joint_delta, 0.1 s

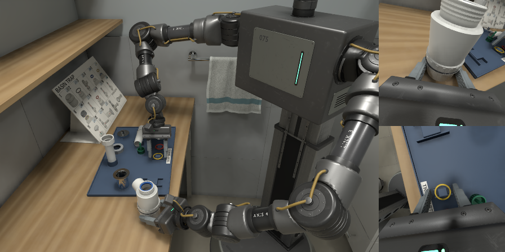R joints 81 56 -122 118 -35 -22 -94, 422 -292 29, 20 27 -94, 80 -60 0, 52. L joints 55 17 -104 70 9 6 -118, 581 -65 18, 36 -86 -35, -92 -39 0, 65. Torso joints 811. Base. Camera 815 502 729, -48 -69 -54, -81 58 -2

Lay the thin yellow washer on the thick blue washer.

R499505501500505505489484 L500500500500499499500490 B500500500
